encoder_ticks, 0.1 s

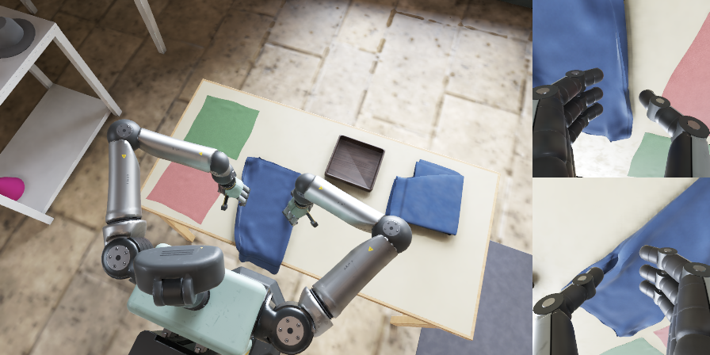R joints 100 33 -111 113 -70 2 22, 463 -136 136, -1 3 -100, -83 55 3, 41, tips 0 -30 145, 23 29 147, 0 29 147, -23 29 147. L joints 104 33 -115 120 -65 1 91, 436 119 140, 1 -7 -100, -10 99 -7, 41, tips 0 30 145, 23 -28 146, 0 -29 146, -23 -29 147. Torso joints 817. Base. Camera 80 -203 1443, 34 17 -93, 37 -93 -3
3185,2426,782,3337,1247,2074,2303,41,0,-30,145,23,29,147,0,29,147,-23,29,147,3227,2419,737,3417,1308,2056,3085,41,0,30,145,23,-28,146,0,-29,146,-23,-29,147,817,0,0,2048

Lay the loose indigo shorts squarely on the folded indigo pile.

3169,2430,794,3337,1243,2067,2409,41,0,-30,145,23,29,147,0,29,146,-23,28,146,3222,2422,736,3414,1315,2049,3078,41,0,30,145,23,-28,146,0,-29,146,-23,-29,147,817,0,0,2048
